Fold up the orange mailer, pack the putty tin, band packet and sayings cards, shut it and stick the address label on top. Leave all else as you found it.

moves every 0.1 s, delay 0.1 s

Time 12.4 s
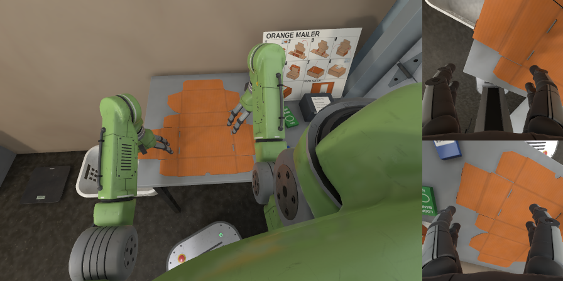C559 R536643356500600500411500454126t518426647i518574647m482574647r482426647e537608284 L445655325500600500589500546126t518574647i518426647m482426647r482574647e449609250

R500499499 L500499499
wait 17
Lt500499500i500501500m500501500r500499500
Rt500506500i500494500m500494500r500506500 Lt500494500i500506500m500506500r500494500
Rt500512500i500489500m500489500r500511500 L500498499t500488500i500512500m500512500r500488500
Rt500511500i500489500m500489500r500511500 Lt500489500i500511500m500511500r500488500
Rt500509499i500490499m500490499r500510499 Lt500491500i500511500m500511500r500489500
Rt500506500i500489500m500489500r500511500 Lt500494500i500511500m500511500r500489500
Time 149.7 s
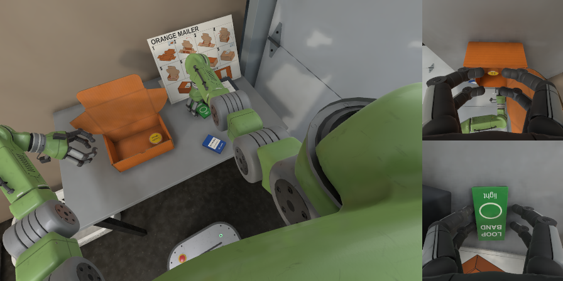C560 R489683404500600500426500433065t518460647i518541647m482541647r482459647e514603333 L393657334557577529454500589026t518521631i518479630m482479630r482521630e411613260

Rt500505500i500495500m500495500r500505500
Rt500505500i500495500m500495500r500505500
Rt500505500i500495500m500495500r500505500
Rt500501500i500499500m500495500r500505500
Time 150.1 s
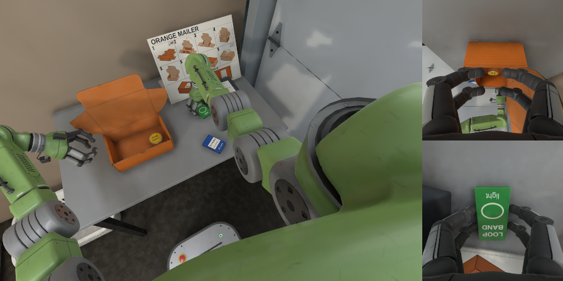C560 R489683404500600500426500433054t518466647i518535647m482534647r482465647e514603333 L393657334557577529454500589026t518521631i518479630m482479630r482521630e411613260

Rt500503499i500496499r500504499
Rt500509498i500487498m500488498r500512498
Rt500514496i500480495m500481495r500520495
R501498498t500515496i500478495m500479494r500521495
R501492498i500479495
R501484498t500514497m500480495
R501473499
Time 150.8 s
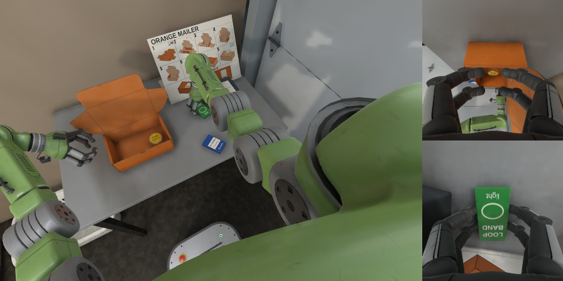C560 R489682404500600500426500433050t518468646i518533646m482532646r482467646e515603332 L393657334557577529454500589026t518521631i518479630m482479630r482521630e411613260

R500464498
R501459499
R500459496
R495461487500502500500
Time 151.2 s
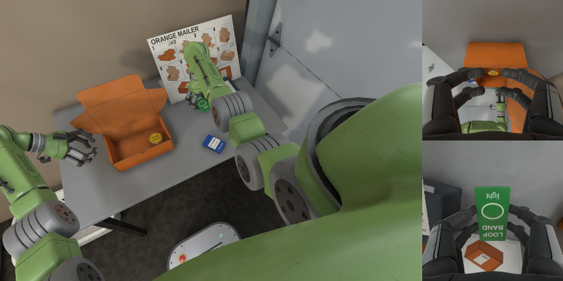C560 R489667404500600501426500433050t518468646i518533646m482532646r482467646e515599330 L393657334557576529455500589026t518521631i518479630m482479630r482521630e411613261

R489466474499504500500
R482480458499505499500
R476492448499507499500
R468500447499507500500
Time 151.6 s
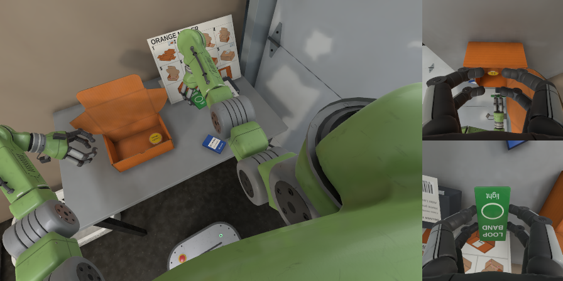C560 R484656395500600501423501436050t518468646i518533646m482532646r482467646e514600322 L393657334557577529455500589026t518521631i518479630m482479630r482521630e411613260

R462500452499506500500
R457501460498505500500e483502483
R452502466498505500500e479499490
R449502470499504500500
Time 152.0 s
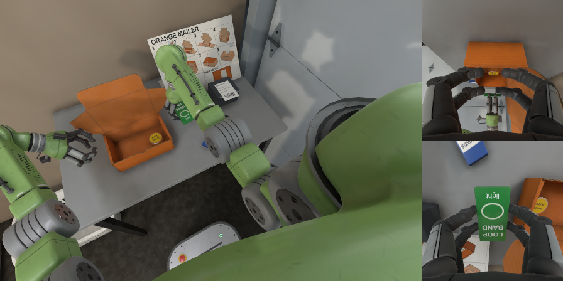C559 R469656376500600501418501443050t518468646i518533646m482532646r482467646e510603310 L393657335557576529455500589026t518521631i518479630m482479630r482521630e411613261

R449500472500503500500
R449500472500503501500
R449500472500503501500
R450500473499503501500
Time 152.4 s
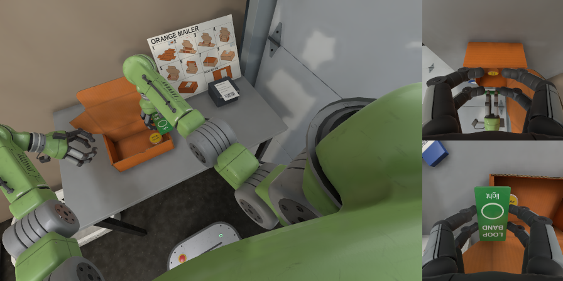C560 R445657363501600501414501449050t518468646i518533646m482532646r482467646e497599307 L393656334557577529454500589026t518521631i518479630m482479630r482521630e411613261

R450500474500503501500
R450500474500503501500
R454500475500503501500
R471499483
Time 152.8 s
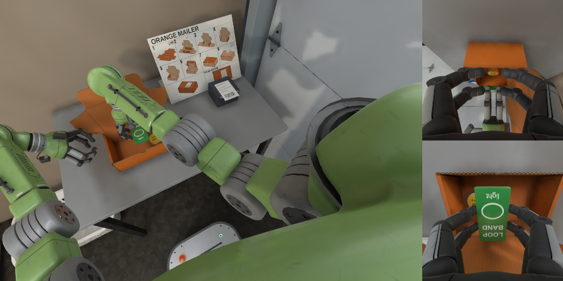C560 R426658354501600500412501452050t518468646i518533646m482532646r482467646e487595306 L393657334557577529454500589026t518521631i518479630m482479630r482521630e411613261

R489499493
hold
hold
hold
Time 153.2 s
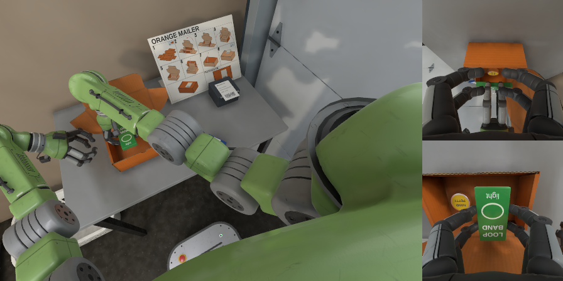C559 R418658349501600500412501453050t518468646i518533646m482532646r482467646e482592305 L393657335557576529454500589026t518521631i518479630m482479630r482521630e412613261

hold
R502516500
R502532500
R503540500
